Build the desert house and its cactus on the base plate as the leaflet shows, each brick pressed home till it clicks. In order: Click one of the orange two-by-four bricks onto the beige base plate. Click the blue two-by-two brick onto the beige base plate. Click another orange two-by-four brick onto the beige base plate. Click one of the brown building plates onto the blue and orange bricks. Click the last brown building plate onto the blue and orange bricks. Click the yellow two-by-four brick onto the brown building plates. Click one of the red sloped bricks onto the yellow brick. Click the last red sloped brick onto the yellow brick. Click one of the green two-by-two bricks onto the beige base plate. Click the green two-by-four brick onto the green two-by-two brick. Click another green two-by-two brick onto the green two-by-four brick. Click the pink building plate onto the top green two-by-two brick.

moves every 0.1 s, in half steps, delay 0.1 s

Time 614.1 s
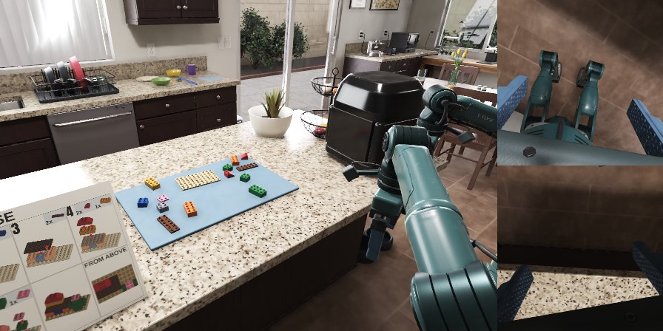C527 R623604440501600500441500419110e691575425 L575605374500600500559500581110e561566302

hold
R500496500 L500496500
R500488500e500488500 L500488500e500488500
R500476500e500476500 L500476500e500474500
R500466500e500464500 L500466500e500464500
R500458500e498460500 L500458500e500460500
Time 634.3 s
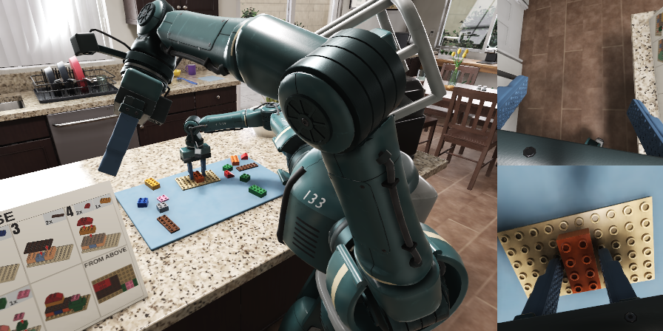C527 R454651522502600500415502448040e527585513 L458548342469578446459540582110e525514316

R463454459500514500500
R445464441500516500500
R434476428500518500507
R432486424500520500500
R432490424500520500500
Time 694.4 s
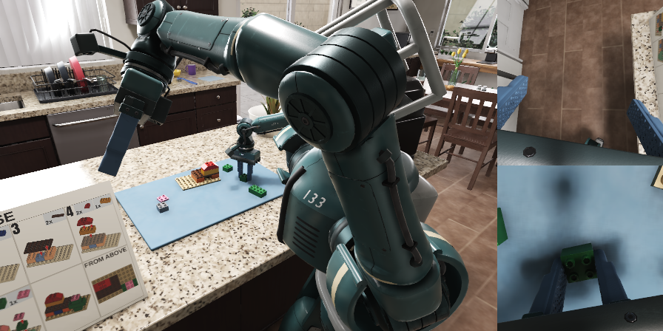C527 R502654524500600500414500551030e573580508 L458548342469578446459540582110e525514316

R486444499500508500500
R474432498498512498500
R454428498498514498500
R436432499500516500500e446504520
R422444497500516500500e430512522
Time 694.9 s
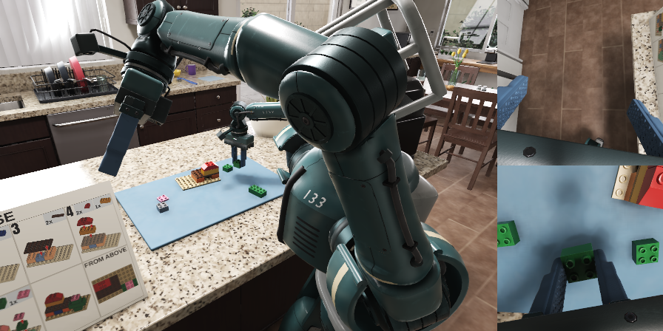C527 R494637524500600500419500559030e569578509 L458548342469578446459540582110e525514316

R414456497500516500500
R406472496500516500500
R404484498500516500500
R402496498502516500500
R402508496502516500500
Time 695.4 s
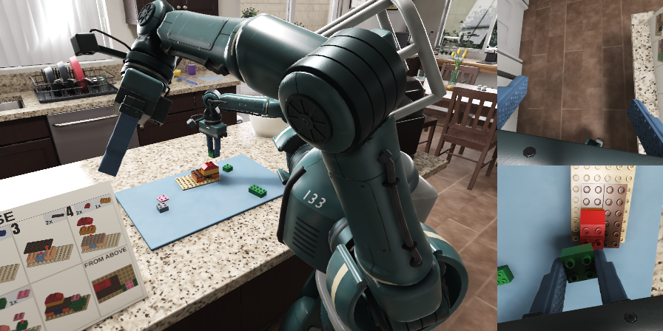C527 R466629523501600500431501572030e540581515 L458548342469578446459540582110e525514316

R404522496500516500500
R410536498500516502500
R422552499502514502500
R438564501502514502500
R458564500502514500500
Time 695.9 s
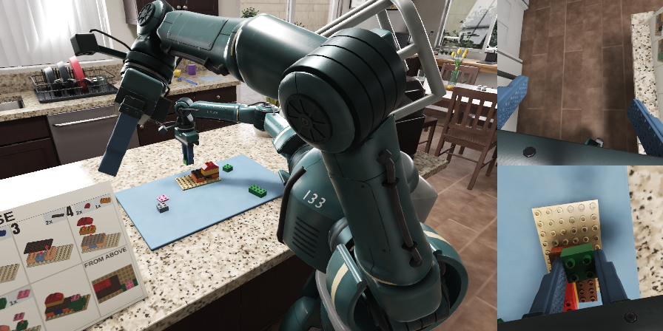C527 R443640523501600499442501582030e517586511 L458548342469578446459540582110e525514316

R476558502502510500500
R490544503502506502500
R498530502500504502500
R500516500
hold
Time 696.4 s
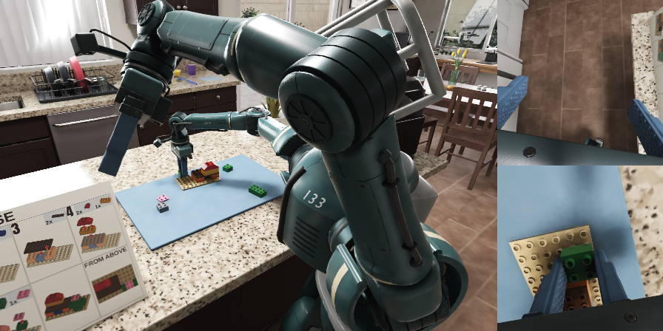C527 R440651523500600500447500585030e514589509 L458548342469578446459540582110e525514316

hold
hold
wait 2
R500504502502502500500
R500508504
R502508502
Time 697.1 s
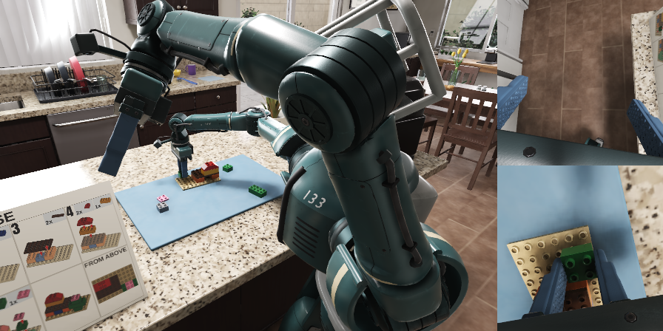C527 R440651523500600500448500585030e514589509 L458548342469578446459540582110e525514316

R500508500
R500506500
R500508500
R500512500
R500516500
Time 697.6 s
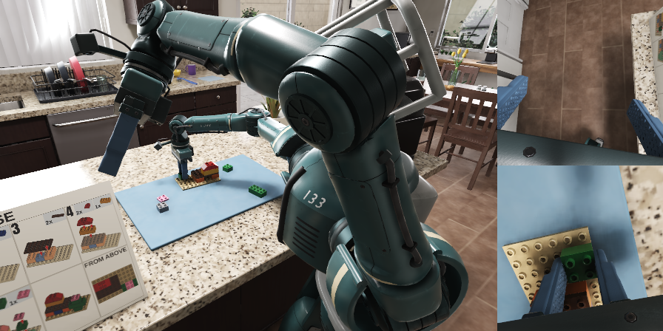C527 R440653523500600501448499585030e514589509 L458548342469578446459540582110e525514316

R500518500
hold
hold
R500508500
R500504500500500500510
R500502500
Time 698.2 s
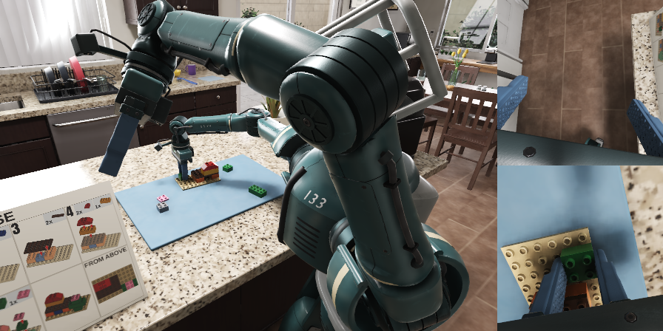C527 R440654523499600501448499585036e514590509 L458548341469578446459540582110e525514316

hold
hold
R500500500
R500486500
R502464500
R512446497500512500500
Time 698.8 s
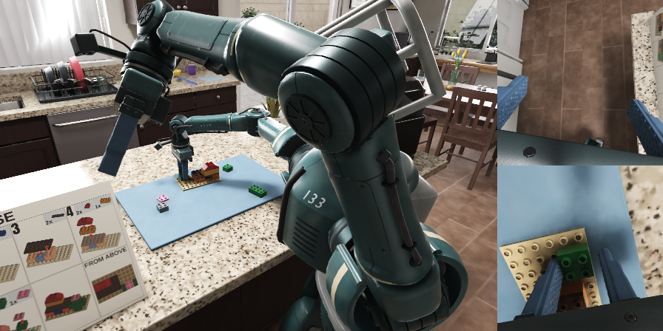C527 R440652523500600501448499585040e514589509 L458548342469578446459540582110e525514316

R525436492500524498500
R541440485498530498500
R558450481498532500507
R570460478500534500500
R574468476500534500500
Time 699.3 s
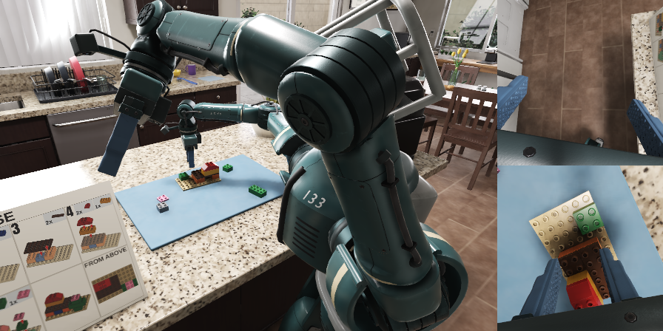C527 R453635519500600501474499596047e528583513 L458548342469578446459540582110e525514316

R576478474498534498500e575486510
R578484474498534498500e578490505
R578488474498534500500e578492501
R580492475498534498500
R580498475498534498500
